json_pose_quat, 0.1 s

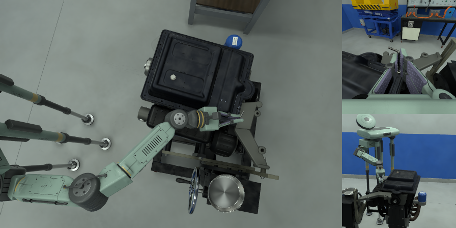R 509 831 1016, 48 82 -31, 86 -51 -1, 4. Camera 476 552 1885, -14 9 -99, 56 83 0
{"arm": {"position": [0.509, 0.831, 1.016], "rotation": [0.293, -0.705, -0.400, -0.507], "gripper": 0.004}}

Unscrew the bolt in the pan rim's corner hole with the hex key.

{"arm": {"position": [0.510, 0.832, 1.016], "rotation": [0.352, -0.651, -0.483, -0.468], "gripper": 0.000}}
